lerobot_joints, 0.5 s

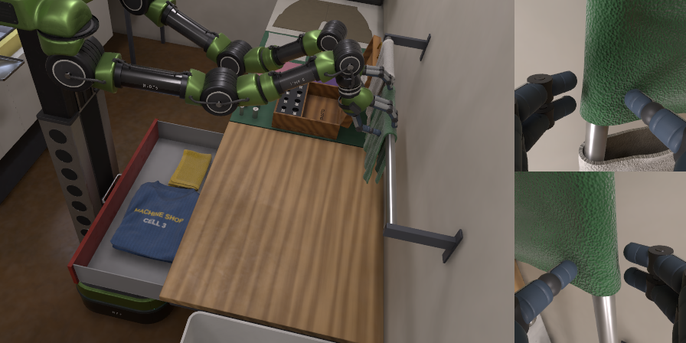R joints -10 76 44 -3 -104 9, 910 -104 1374, 83 -1 -56, 56 0 83, 39, tips 0 -28 146, 12 28 147, -12 27 147. L joints -13 63 63 -6 -97 10, 906 76 1370, 94 -2 -34, -34 0 -94, 40, tips 0 29 145, 12 -27 147, -12 -28 147. Torso joints 735. Base. Camera 687 -1115 2128, -8 70 -71, 98 20 9
{"right_j1.pos": -9.9, "right_j2.pos": 76.0, "right_j3.pos": 43.8, "right_j4.pos": -3.0, "right_j5.pos": -104.1, "right_j6.pos": 9.2, "right_grip.pos": 31, "right_thumb_x.pos": 0.0, "right_thumb_y.pos": -28.3, "right_thumb_z.pos": 145.6, "right_index_x.pos": 11.5, "right_index_y.pos": 27.6, "right_index_z.pos": 146.6, "right_middle_x.pos": -11.5, "right_middle_y.pos": 27.3, "right_middle_z.pos": 146.6, "left_j1.pos": -12.6, "left_j2.pos": 63.2, "left_j3.pos": 63.4, "left_j4.pos": -5.7, "left_j5.pos": -96.9, "left_j6.pos": 9.5, "left_grip.pos": 32, "left_thumb_x.pos": 0.0, "left_thumb_y.pos": 29.4, "left_thumb_z.pos": 145.1, "left_index_x.pos": 11.5, "left_index_y.pos": -27.4, "left_index_z.pos": 146.5, "left_middle_x.pos": -11.5, "left_middle_y.pos": -27.6, "left_middle_z.pos": 146.6, "t1.pos": 735.5, "forward.pos": 0.0, "left.pos": 0.0, "turn_left.pos": 0.0}

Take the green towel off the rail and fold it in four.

{"right_j1.pos": -9.9, "right_j2.pos": 76.0, "right_j3.pos": 43.8, "right_j4.pos": -3.0, "right_j5.pos": -104.1, "right_j6.pos": 9.2, "right_grip.pos": 17, "right_thumb_x.pos": 0.0, "right_thumb_y.pos": -18.9, "right_thumb_z.pos": 145.6, "right_index_x.pos": 11.5, "right_index_y.pos": 18.4, "right_index_z.pos": 146.5, "right_middle_x.pos": -11.5, "right_middle_y.pos": 18.1, "right_middle_z.pos": 146.6, "left_j1.pos": -12.6, "left_j2.pos": 63.2, "left_j3.pos": 63.4, "left_j4.pos": -5.7, "left_j5.pos": -96.9, "left_j6.pos": 9.5, "left_grip.pos": 19, "left_thumb_x.pos": 0.0, "left_thumb_y.pos": 21.9, "left_thumb_z.pos": 145.1, "left_index_x.pos": 11.5, "left_index_y.pos": -18.3, "left_index_z.pos": 146.5, "left_middle_x.pos": -11.5, "left_middle_y.pos": -18.4, "left_middle_z.pos": 146.6, "t1.pos": 735.5, "forward.pos": 0.0, "left.pos": 0.1, "turn_left.pos": 0.0}
